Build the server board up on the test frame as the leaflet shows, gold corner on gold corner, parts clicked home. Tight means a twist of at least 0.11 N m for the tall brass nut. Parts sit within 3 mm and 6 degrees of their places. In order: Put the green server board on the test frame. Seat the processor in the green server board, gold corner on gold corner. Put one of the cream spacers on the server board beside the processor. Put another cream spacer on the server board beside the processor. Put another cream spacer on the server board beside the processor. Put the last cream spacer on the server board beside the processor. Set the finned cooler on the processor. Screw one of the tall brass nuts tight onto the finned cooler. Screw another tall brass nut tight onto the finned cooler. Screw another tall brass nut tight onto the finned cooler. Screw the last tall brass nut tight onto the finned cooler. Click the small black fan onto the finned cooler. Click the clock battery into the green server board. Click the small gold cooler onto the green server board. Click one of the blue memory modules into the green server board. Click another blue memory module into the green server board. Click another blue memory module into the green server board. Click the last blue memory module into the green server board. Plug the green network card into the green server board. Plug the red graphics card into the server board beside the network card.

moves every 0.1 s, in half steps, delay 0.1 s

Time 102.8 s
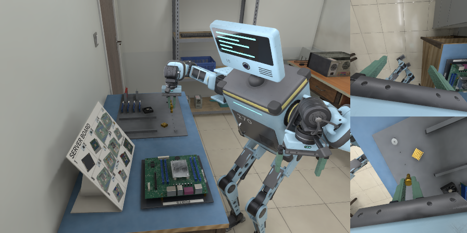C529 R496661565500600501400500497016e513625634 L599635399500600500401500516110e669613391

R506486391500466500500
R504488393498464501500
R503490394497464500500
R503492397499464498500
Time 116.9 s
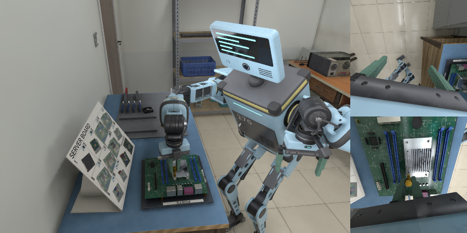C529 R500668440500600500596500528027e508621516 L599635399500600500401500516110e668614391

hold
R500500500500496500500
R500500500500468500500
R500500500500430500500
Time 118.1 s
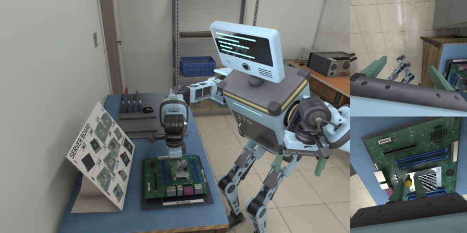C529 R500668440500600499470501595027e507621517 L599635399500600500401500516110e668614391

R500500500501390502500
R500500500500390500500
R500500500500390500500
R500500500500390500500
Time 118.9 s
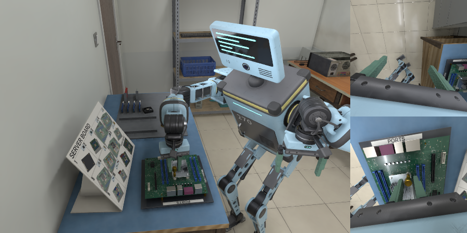C529 R500668440500600500408500461027e507622517 L599635399500600500401500516110e668614391

R500500500500390500500
R500500500500390500500
R500500500501390502500
R500500500501390502500
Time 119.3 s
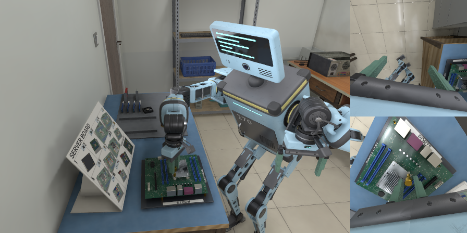C529 R500668440500600499468499405027e507622516 L599635399500600500401500516110e668614391

R500500500500390500500
R500500500500388500500
R500500500500390500500
R500500500500390500500
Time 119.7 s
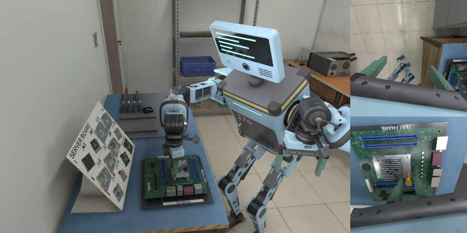C529 R500668440500600499548500412027e507622517 L599635399500600500401500516110e668614391

R500500500500394500500
R500500500501404502500
R500500500501438502500
R500500500500476500500
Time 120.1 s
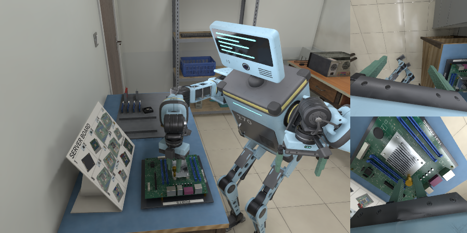C529 R500668440500600499593500462027e507622517 L599635399500600500401500516110e668614391

hold
R500500500500500500500
R500500500500500500473
hold
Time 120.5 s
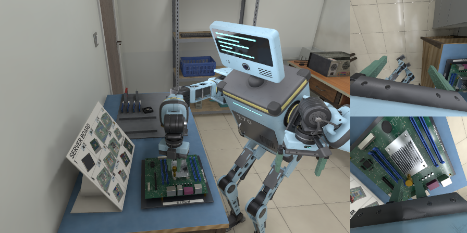C529 R500668440500600499596500473026e507622517 L599635399500600500401500516110e668614391

hold
hold
R499500498500502500500
R499500498500532500500
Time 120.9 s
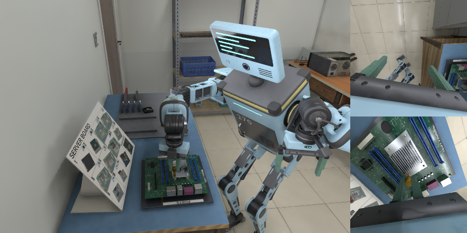C529 R500668440500600499596500472017e507622516 L599635399500600500401500516110e668614391

R500500500500572500500
R498500501500596500500
R498500501500606500500
R498500501500610500500
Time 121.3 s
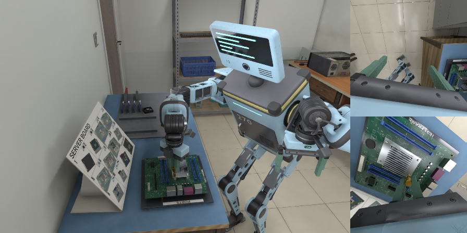C529 R500668440500600500559500419017e507622516 L599635399500600500401500516110e668614391

R499500498500610500500
R499500498500610500500
R498500501499610498500
R498500501499610498500
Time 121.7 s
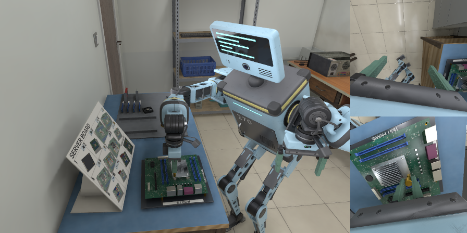C529 R500668440500600500481500402017e508622516 L599635399500600500401500516110e668614391

R498500501500612500500
R499500498500612500500
R499500498500612500500
R498500501500610500500
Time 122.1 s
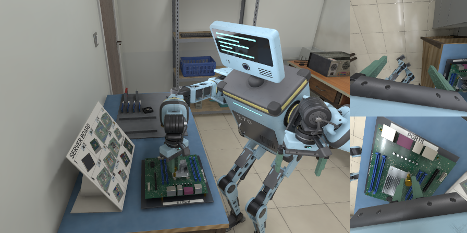C529 R500668440500600500414500449017e508622516 L599635399500600500401500516110e668614391

R498500501500610500500
R498500501500612500500
R500500500498612501500
R500500500498610501500
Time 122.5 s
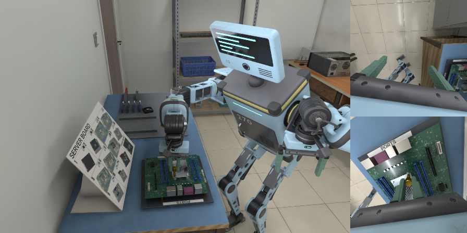C529 R500668440500600500404500529017e508622516 L599635399500600500401500516110e668614391

R500500500500610500500
R498500501500610500500
R498500501500610500500
R500500500500612500500
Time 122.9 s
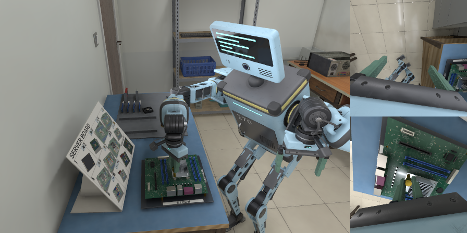C529 R500668440500600500457500590017e508622516 L599635399500600500401500516110e668614391

R500500500498610501500
R500500500498610501500
R500500500499610498500
R500500500499612498500
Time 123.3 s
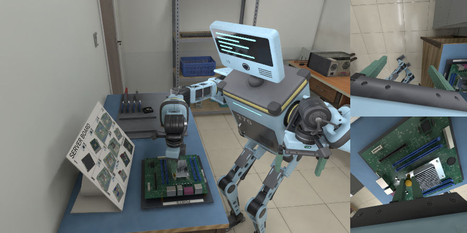C529 R500668440500600500538500593017e508622516 L599635399500600500401500516110e668614391

R500500500500612500500
R500500500500606500500
R500500500500596500500
R500500500500564500500
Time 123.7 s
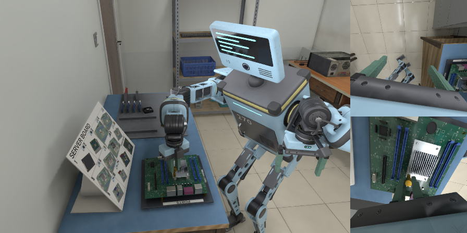C529 R500668440500600500592500538017e508622516 L599635399500600500401500516110e668614391

hold
R499500498500504500500
hold
hold
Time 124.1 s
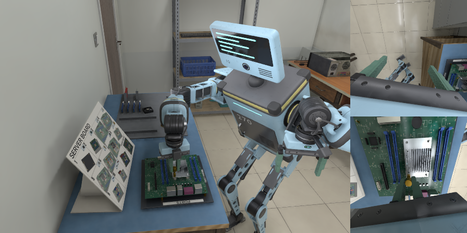C529 R500668440500600500596500528017e508622516 L599635399500600500401500516110e668614391

R500500500498500501510
hold
hold
hold
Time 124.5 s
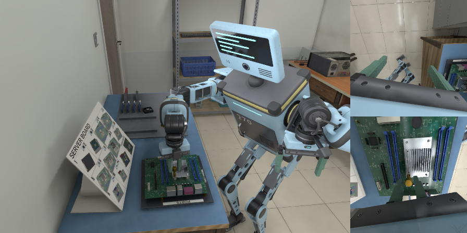C529 R500668440499600499596501528027e507622516 L599635399500600500401500516110e668614391

R500498500500496500500
R500500500500466500500
R500500500500430500500
R500500500500406500500
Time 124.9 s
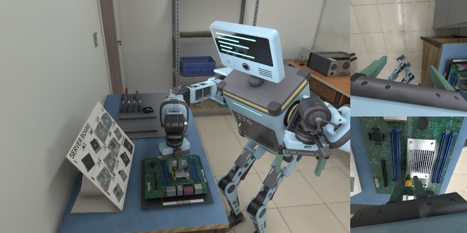C529 R500668440499600499586501552027e507622517 L599635399500600500401500516110e668614391

R500500500500394500500
R500500500500390500500
R500500500501390502500
R500500500501392502500
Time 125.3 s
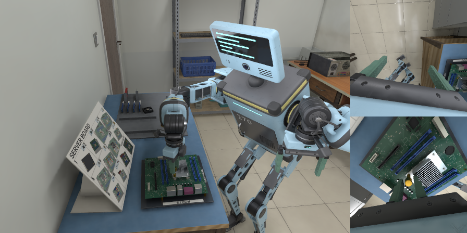C529 R500668440500600499521501598027e507622517 L599635399500600500401500516110e668614391

R500500500500390500500
R500500500500390500500
R500500500500390500500
R500500500501390502500
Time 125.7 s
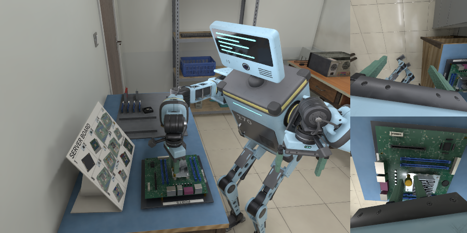C529 R500668440500600499451500587027e507622516 L599635399500600500401500516110e668614391

R500500500500390500500
R500500500500388500500
R497500500500388500500
R500500500500390500500
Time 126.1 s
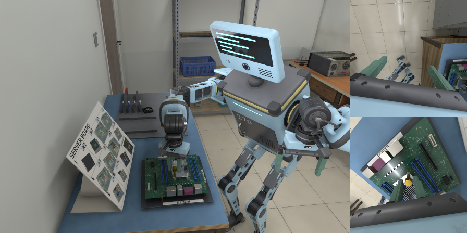C529 R500668440500600500401500511027e507622516 L599635399500600500401500516110e668614391

R500500500500390500500
R500500500500390500500
R500500500500390500500
R500500500500390500500
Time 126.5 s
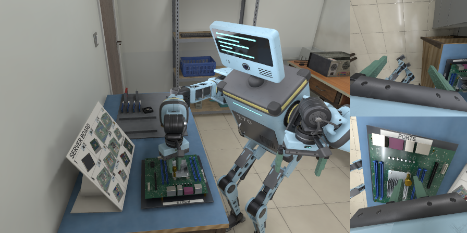C529 R500668440500600500425500434027e507622516 L599635399500600500401500516110e668614391

R500500500500390500500
R500500500500396500500
R500500500500406500500
R500500500500436500500
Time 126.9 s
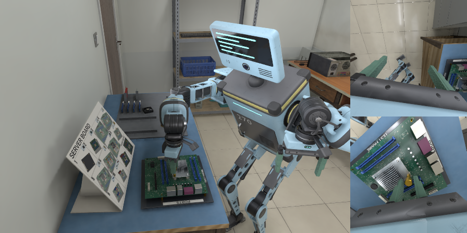C529 R500668440500600500493500400027e507622516 L599635399500600500401500516110e668614391

R500500500500474500500
hold
hold
R500500500500502500473
hold
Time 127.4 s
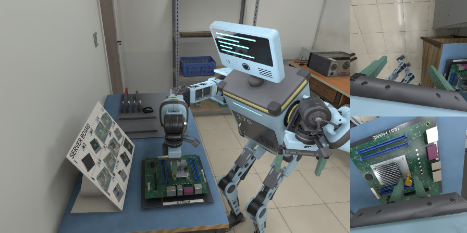C529 R500668440500600500504500400027e507622516 L599635399500600500401500516110e668614391

hold
hold
R500500500500512500500
R500500500500544500500
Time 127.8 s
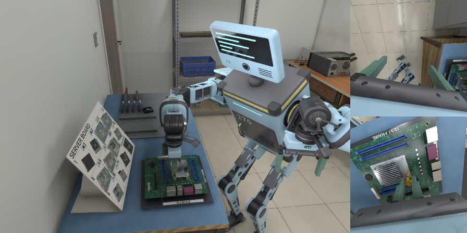C529 R500668440500600500503500400016e507622516 L599635399500600500401500516110e668614391

R500500500500574500500
R500500500500594500500
R500500500500606500500
R500500500500610500500
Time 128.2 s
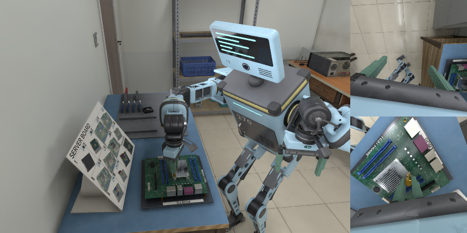C529 R500668440500600500447500415016e507622516 L599635399500600500401500516110e668614391

R500500500500610500500
R499500498500610500500
R499500498500612500500
R499500498500610500500
